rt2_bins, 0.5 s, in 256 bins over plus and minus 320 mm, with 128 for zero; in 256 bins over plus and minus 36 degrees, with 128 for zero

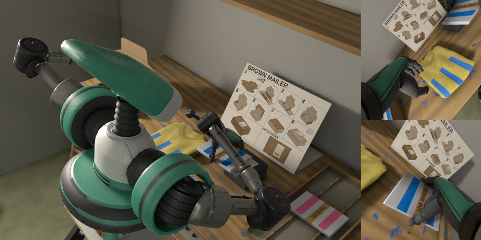R 449 43 126, 0 0 -100, 100 9 0, 96, tips 14 -15 122, 21 110 121, 5 109 123, -13 109 120, -28 103 103. L 372 371 158, -1 -2 -100, -94 35 1, 45, tips 15 -17 125, 21 -77 125, 4 -77 125, -13 -78 122, -27 -80 109. Base. Camera -354 -753 1060, 50 65 -58, 79 -61 0

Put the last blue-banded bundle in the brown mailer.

0 125 167 128 128 128 128 4 128 128 128 128 128 128 128 128 128 128 128 128 128 128 128 128 128 128 128 128 128 135 128 128 128 128 128 128 128 128 128 128 128 128 128 128 128 128 128 128
